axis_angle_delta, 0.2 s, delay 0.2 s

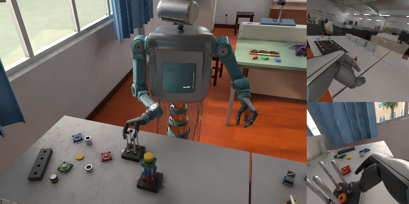R 457 -251 872, 81 -19 -55, -23 -97 0, 22, tips 15 16 125, 15 63 125, 6 44 74. L 453 332 1020, 64 -45 -62, -58 -82 0, 11, tips 15 -28 124, 15 -66 125, 6 -44 74. Base. Camera 1430 86 1770, -82 -16 -55, -16 99 -4

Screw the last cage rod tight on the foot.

right position: -0.2 0.1 -0.3; rotation: 0.11 0.74 0.66 14.0; gripper: 1.3; thumb: 0.0 1.1 -0.1; index: 0.0 0.2 0.0; middle: 0.0 0.0 0.0
left position: 0.1 0.0 0.0; gripper: 1.2; thumb: 0.0 0.0 0.0; index: 0.0 0.0 0.0; middle: 0.0 0.0 0.0
base: 0.0 0.0 0.0
